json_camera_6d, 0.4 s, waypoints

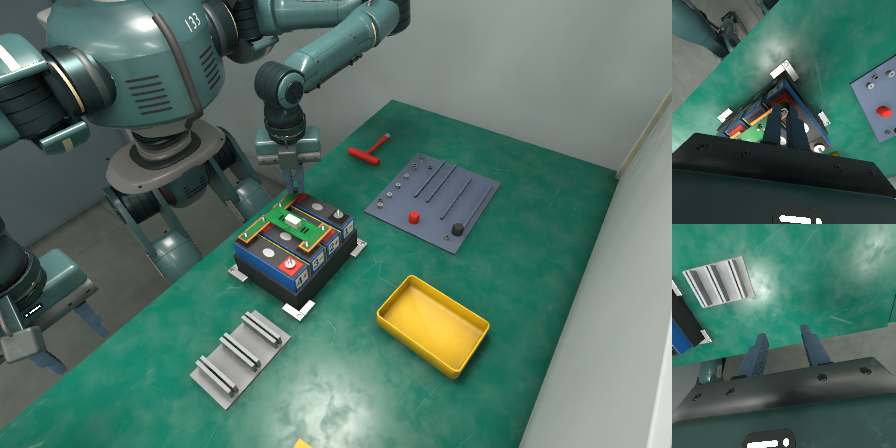R -317 149 471, 4 68 73, -59 61 -53, 46. L -79 -74 751, 4 68 73, 100 -6 0, 9. Base. Camera 1425, -4 -68 -73
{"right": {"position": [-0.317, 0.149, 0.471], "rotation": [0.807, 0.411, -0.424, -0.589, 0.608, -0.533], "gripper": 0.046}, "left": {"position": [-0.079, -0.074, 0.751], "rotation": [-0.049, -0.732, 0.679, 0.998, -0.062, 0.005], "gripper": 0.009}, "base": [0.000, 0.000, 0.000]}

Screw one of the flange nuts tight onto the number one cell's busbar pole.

{"right": {"position": [-0.317, 0.148, 0.471], "rotation": [0.808, 0.402, -0.431, -0.587, 0.610, -0.532], "gripper": 0.046}, "left": {"position": [-0.080, -0.075, 0.751], "rotation": [0.777, -0.480, 0.408, 0.629, 0.551, -0.549], "gripper": 0.000}, "base": [0.000, 0.000, 0.000]}
